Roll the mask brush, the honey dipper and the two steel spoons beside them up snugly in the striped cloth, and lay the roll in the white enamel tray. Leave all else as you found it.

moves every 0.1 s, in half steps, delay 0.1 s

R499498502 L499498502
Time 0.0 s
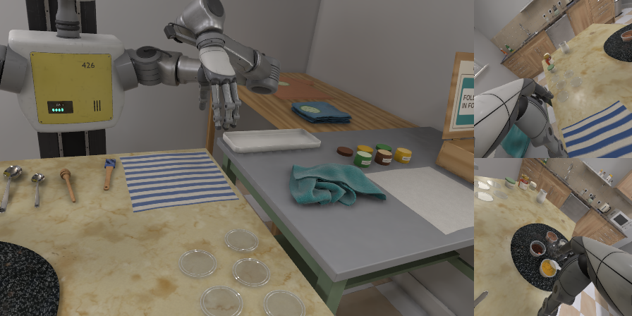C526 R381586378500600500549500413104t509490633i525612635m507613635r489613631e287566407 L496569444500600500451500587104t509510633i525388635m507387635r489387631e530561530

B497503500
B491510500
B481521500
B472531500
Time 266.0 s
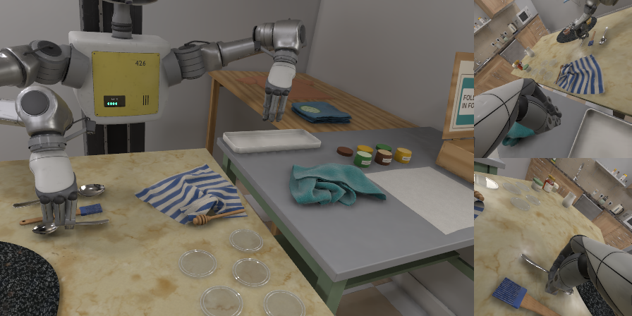C526 R433618392500600501549501413000t519545622i519558623m507547572r489545564e332574429 L536579487500600509512491599000t518456634i525446635m506445635r489445631e556536593

Lt501497499i500498500
Li500498500
L498498501t500498499
hold
hold
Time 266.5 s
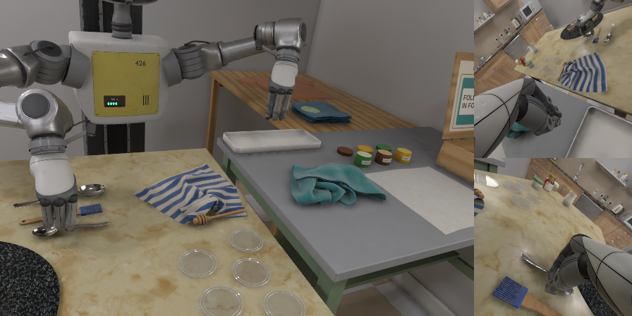C526 R433618392500600501549501413000t519545622i519558623m507547573r489545565e332575430 L537579487501600510509490599000t517456633i525446635m506445635r489445631e556536594

R499498502
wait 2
Li501497500
Li501497500
Rt500503499i500499500 Li501497500
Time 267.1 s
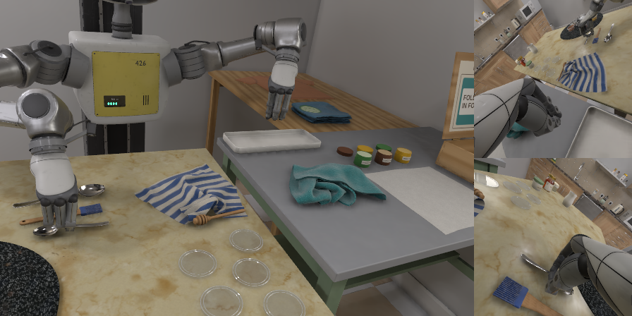C526 R433618392500600500549501413000t519545622i519558623m507547573r489545565e332575429 L537579487501600510509490599000t517457633i525447635m506445635r489445631e556536594

R499496502t500501500 Li501497500
Rt500499500i500501500 Li501497500
hold
R498498501t500498500i500501500
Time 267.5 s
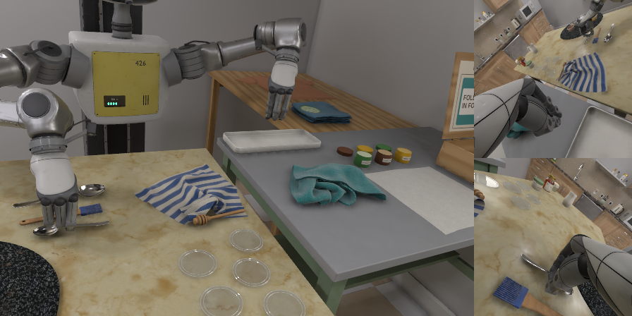C526 R433618392500600500549501413000t519545622i519558623m507547573r489545565e332574429 L537579487501600510509490599000t517457633i526447635m506445635r489445631e556536594

Ri500502500
Rt499496500i499503500
Rt499493500i499507500m500500502r500499502
Rt498490500i498510500r500499504
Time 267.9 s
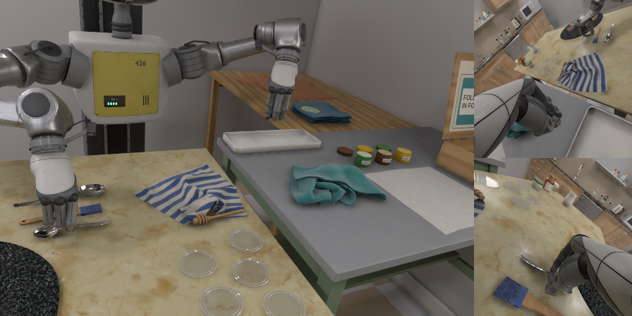C526 R433618392500600500549501413000t518543622i519560623m507547573r489545565e332574429 L537579487501600510509490599000t517457633i526447635m506445635r489445631e556536594

Rt499492500m500501504r500499504
Rt499495500m500500502r500500503
Rm500500502r500500502
Rm500500502
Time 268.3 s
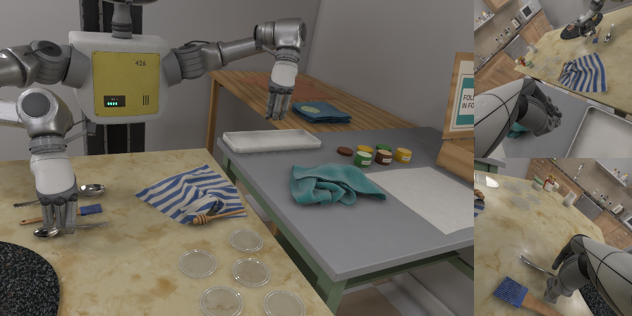C526 R433618392500600500549501413010t517533622i518570623m507547577r489544570e332574429 L537579487501600510509490599000t517457633i526446635m506445635r489445631e556536594

Rm500500502
R499496502m500500502r500500501
R499494502i500499500m500500502
R499488502
R503460503
R513432506
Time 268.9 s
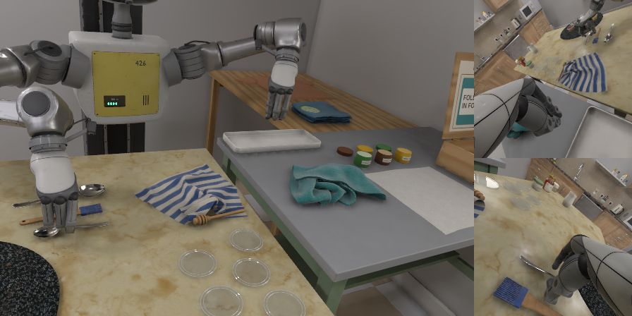C526 R433617392500600500549501413010t517532622i518570623m507547580r489544571e332574429 L537579487501600510509490599000t517457633i526446635m506445635r489445631e556536594

R536430514
R558450522500498500500
R583474531500496500500
R598488537500496500500
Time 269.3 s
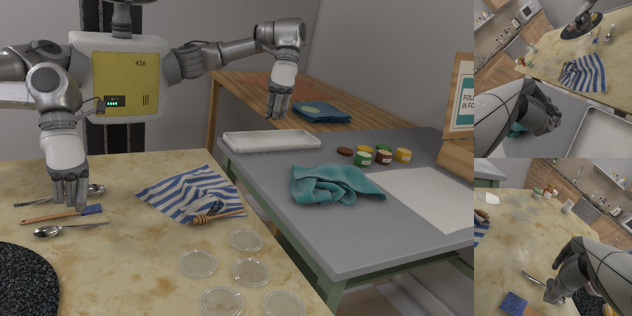C526 R440605395500600500550500413010t517532622i518570623m507547580r489544572e339569427 L537579488501600510509490599000t517457633i526446635m506445635r489445631e556536594

R605496539500496500500e605502481
R605496539500496500500e605498489
R603496539498496499500
R603496539499496498500
